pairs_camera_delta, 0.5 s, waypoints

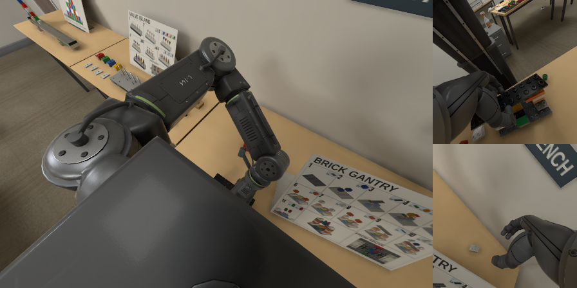R 524 44 311, 0 48 88, 46 -78 43, 44, tips 13 11 104, 20 67 105, 6 67 105, -8 34 55, -18 33 50. L 59 163 511, -10 26 96, 59 -76 27, 16, tips 14 -19 91, 14 -58 91, 5 -38 53, -9 -35 47, -18 -35 43. Base. Camera 1421, 0 -48 -88

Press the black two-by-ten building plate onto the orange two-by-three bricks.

R: position x=+0 y=+0 z=+0 grip=+1 thumb thumb_x=+0 thumb_y=+0 thumb_z=+0 index index_x=+0 index_y=+0 index_z=+0 ring ring_x=+0 ring_y=+0 ring_z=+0 little little_x=+0 little_y=+0 little_z=-1 | L: position x=-4 y=+13 z=+11 rotation rx=+0.0 ry=+2.2 rz=+4.1 grip=-15 thumb thumb_x=+1 thumb_y=-5 thumb_z=-2 index index_x=+1 index_y=+6 index_z=-2 middle middle_x=+0 middle_y=+0 middle_z=+1 ring ring_x=+0 ring_y=+0 ring_z=+0 little little_x=+0 little_y=+0 little_z=+0 | base forward=+0 left=+0 turn_left=+0.0
